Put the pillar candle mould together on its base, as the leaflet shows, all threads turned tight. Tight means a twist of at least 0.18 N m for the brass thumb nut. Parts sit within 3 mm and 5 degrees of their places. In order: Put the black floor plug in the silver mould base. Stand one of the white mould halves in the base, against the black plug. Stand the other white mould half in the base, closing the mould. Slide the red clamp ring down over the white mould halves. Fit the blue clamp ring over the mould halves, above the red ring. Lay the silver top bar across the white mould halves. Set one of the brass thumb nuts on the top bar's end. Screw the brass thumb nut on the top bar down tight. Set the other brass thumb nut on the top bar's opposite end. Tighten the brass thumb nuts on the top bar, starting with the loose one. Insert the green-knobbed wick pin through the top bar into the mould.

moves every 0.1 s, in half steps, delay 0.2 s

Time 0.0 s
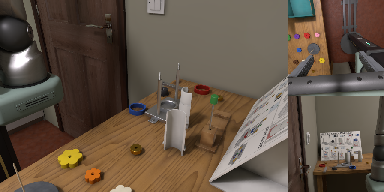C526 R398490319500600500421500561110e398434409

hold
R507504507500498500500
R519512517500496500494
R537522533500492500500
R556532548500488500495
R568538558500486500500
R570540562500486500495
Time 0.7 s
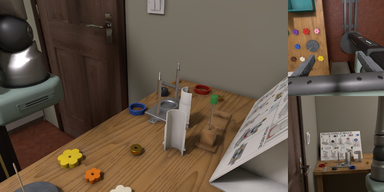C526 R404494324500600500418500558099e398434413

R570540562500486500500
R571540564500486500496
R572542564502484500500
R570540562502484500495
R570540560500486498500
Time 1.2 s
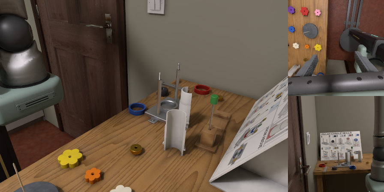C526 R424505342499600500411500546090e396433426

R570540562500486498495e501500520
R572542562500486500500e506500513
R572542562500486500495
R570540562502484500500
R570540562502484500496
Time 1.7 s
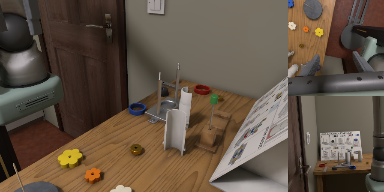C526 R444517359499600499406500533075e396433431

R570540562500486498500
R570540562500486498495
R572542562500486500500
R572542560500486500496
R570540560502486498500
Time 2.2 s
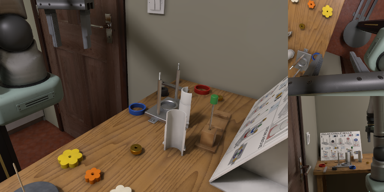C526 R464528376500600500402500519066e398433429

R568538560502486498500
R556532550500488500500
R540524534500490500500
R523512519
R507504507500498498497
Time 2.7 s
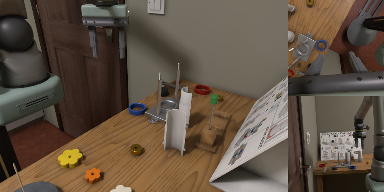C526 R481539392499600500400499506062e408434420

R500500502500500498497
hold
hold
hold
R509508507500504500500
R523518517500510500500
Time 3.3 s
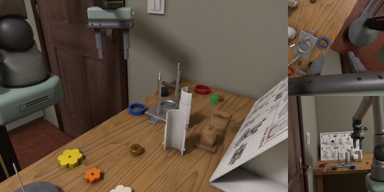C526 R483540393500600500400500505059e410434419

R539530530500518500500
R551540543500524500500e551514462
R560546549500526500500
R562548551500528500500
R563548553500528500500
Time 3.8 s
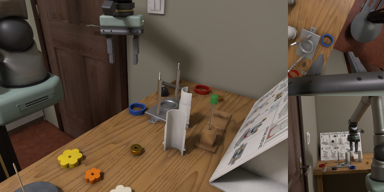C526 R493547401500600500402500520059e421437411

R562550551500528500500
R562548551502528500500
R561548553500528498500
R560546549500528498500
R556544548500526500500
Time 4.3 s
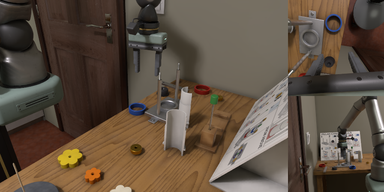C526 R510561416499600500411499546059e443446408

R542534534500520500500
R526520522500512498500
R512508510
hold
R500500500
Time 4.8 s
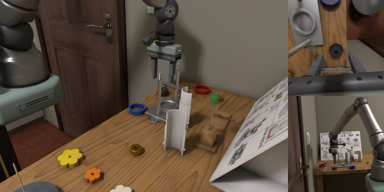C526 R522570425500600500421500561059e454453412

hold
R500502500
R500510500
R500522500
R500534500
R498540500
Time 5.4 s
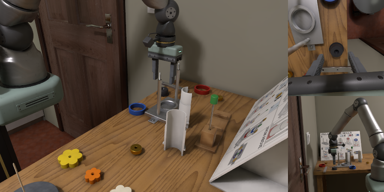C526 R522571426500600500421500561059e455453412

R498536500
R500526500
R500512500
hold
R500500500
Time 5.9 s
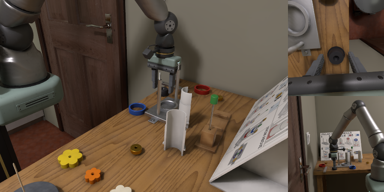C526 R522580426500600500421500561059e459457412

R500500500500500500469
R500500500
hold
hold
hold
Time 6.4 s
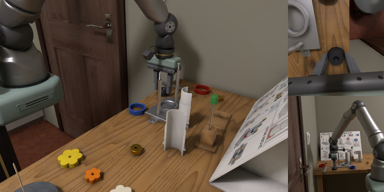C526 R522580426500600500421500561037e460457412

hold
R500486500
R498470498
R484452486
R471444470
R462446451e444466476
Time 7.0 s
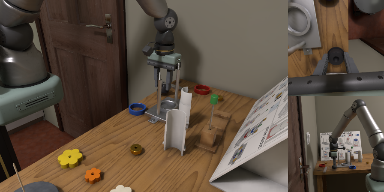C526 R521576425500600500421500561037e458456412

R466458438
R493474426500502502500
R520490422
R539500421
R539502427
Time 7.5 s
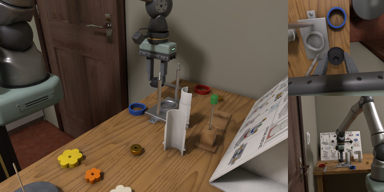C526 R516565409500600500421500562037e445448406

R529508451500500498500
R514514476
R505510491
hold
hold
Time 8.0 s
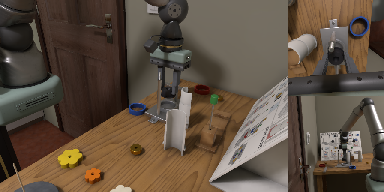C526 R523567395500600500421500562037e450454399

R500500500
R500504500
R500516500
R500530502
R500534502
R500530500
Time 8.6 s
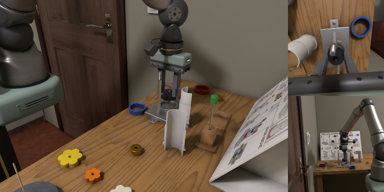C526 R523569395500600500421500562037e451454399

R498526500
R500524500
R500520500
R500522500
R500520500
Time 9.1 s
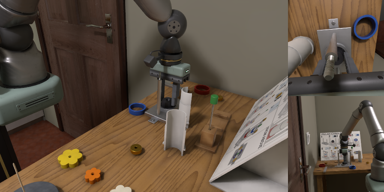C526 R523576395501600500421500562037e455458398

hold
hold
R502500500
hold
hold
hold
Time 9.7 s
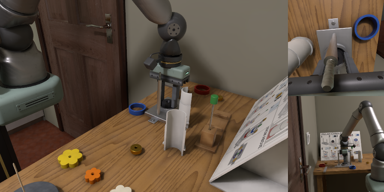C526 R523578395500600500421500562037e456458398

R500500500
hold
hold
hold
R500500500500500500515
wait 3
R500498500
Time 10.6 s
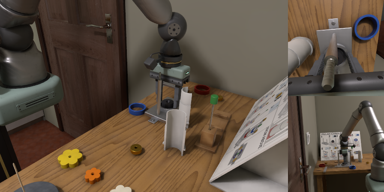C526 R523578395500600500421500562052e456458398

R500486500
R500466500
R500434498
R501408496500498500495
R504398487500488500500
R511402476500474500486
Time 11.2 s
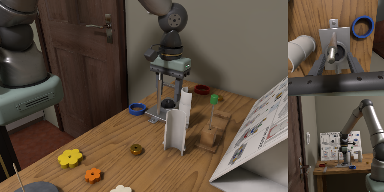C526 R523569395500600500421500562052e452455399

R516418459500456502500
R520442448500442502490
R523486442500436500500
R522520446500440500496
R518530459500454500500
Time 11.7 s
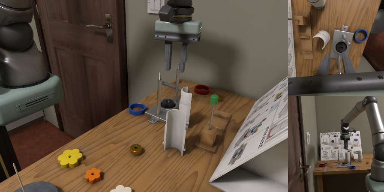C526 R527545385500600500404500528028e445452395

R510526472500470500500
R504514487500486500500
hold
hold
R500500500
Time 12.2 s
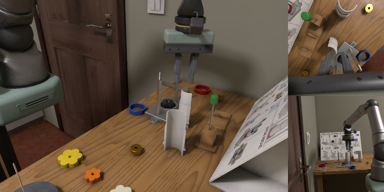C526 R530551377500600500400500497024e448456389

R500504500
R500516502500496500500
R498530502e504510487
R498540500500498500500
R500542500
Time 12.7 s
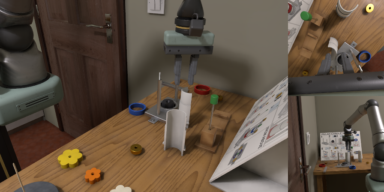C526 R530553377500600500400500495024e449458388

R502538502
R500530500
R498518500
hold
hold
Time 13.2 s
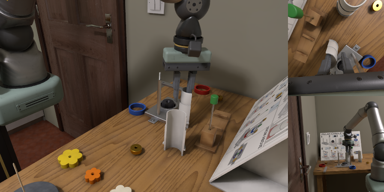C526 R530563377500600500400500495024e452461386

R502498498500500500476
hold
R500500500
hold
hold
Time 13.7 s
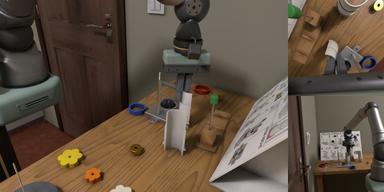C526 R530563377500600500400500495004e452461386

hold
R500482500
R497464505500504500500
R488452524500520500500
R478448544500540500500
R472462557500554500500
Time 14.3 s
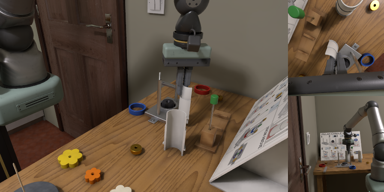C526 R529557379500600500400500501004e449457389

R467482564500560500500
R467494564500562502500
R471496561500556502500
R478506544500540500500
R488512524500524500500
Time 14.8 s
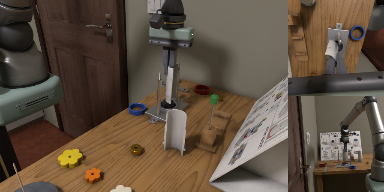C526 R521551394500600500413500549004e443449400

R493510509502512502500
hold
R500500500
hold
R502502500
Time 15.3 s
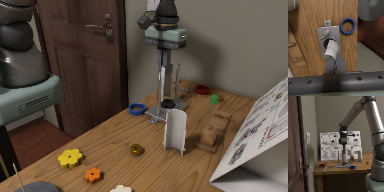C526 R519553399499600501422499563004e442447404

R502508500500498498500
R504516499
R502520498500498500500
R502524498
R500522500
R500520500
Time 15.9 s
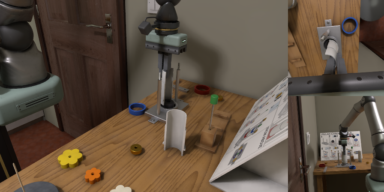C526 R519557399500600501421499562004e444448403

R500512500
hold
hold
R500500500
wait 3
R500500500500500500513
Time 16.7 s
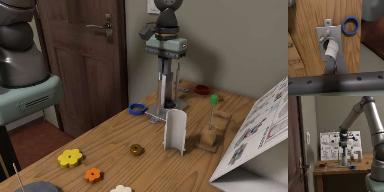C526 R519559399500600501421500562004e445449403

hold
hold
hold
R500494500
R500482500
R500460498
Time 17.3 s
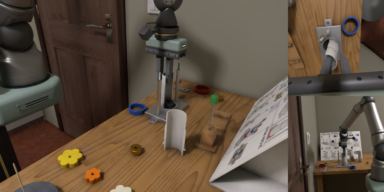C526 R519559399500600501421500562017e445449403

R501430492500504500500
R503420477500518500500
R503444453500540500500
R507474430500556502503
R508490422500562502500
